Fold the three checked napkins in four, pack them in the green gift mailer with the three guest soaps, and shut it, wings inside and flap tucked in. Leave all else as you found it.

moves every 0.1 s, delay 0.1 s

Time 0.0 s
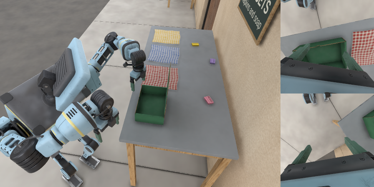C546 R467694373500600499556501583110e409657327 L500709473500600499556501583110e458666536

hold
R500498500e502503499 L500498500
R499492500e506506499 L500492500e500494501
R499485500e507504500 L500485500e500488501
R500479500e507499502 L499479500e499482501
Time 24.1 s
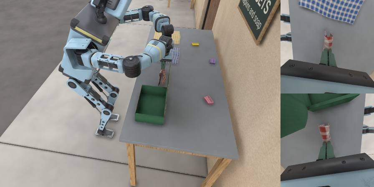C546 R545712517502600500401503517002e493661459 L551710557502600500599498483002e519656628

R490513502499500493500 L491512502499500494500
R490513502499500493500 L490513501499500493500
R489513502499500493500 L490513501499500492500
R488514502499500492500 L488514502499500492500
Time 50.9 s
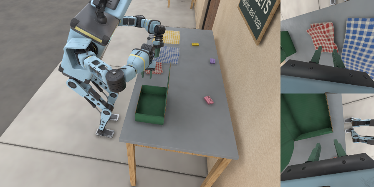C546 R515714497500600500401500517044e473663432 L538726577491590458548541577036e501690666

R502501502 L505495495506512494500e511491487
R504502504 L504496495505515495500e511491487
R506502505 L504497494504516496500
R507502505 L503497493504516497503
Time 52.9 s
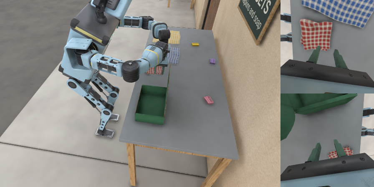C546 R539721517500600500401500517044e491667455 L546720559499600500599501484045e518677631

hold
hold
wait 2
B500501500
B500503500
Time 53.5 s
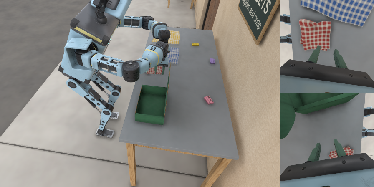C546 R539721517500600500401500517044e491667456 L546720559500600500599500484045e519677630

B500506500
B500510500
B500513500
B500516500
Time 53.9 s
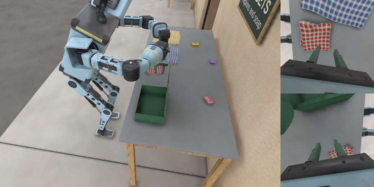C546 R539721519500600500401500517044e492667459 L546720561500600500599500484045e519677633

B500519500
B500522501
B501525501
B501527500
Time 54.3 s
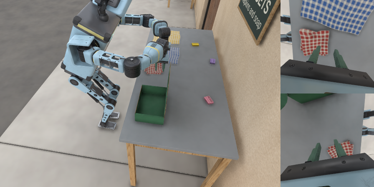C546 R540721527500600500401500516044e493667467 L547720569500600500599500484045e520677641

B500529500
B500531500
B500533500
B501534500
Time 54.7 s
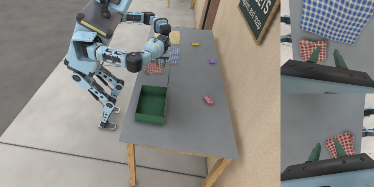C546 R543721540500600500401500516044e495667479 L550720582500600500599500484045e522677654

B501536501
B500537501
B500537500
B500538500
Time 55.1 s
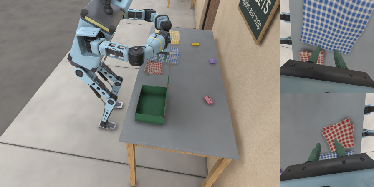C546 R546721556500600500401500516044e498667495 L553720598500600500599500484045e525677670

B501539501
B501538501
B500538500
B500537500
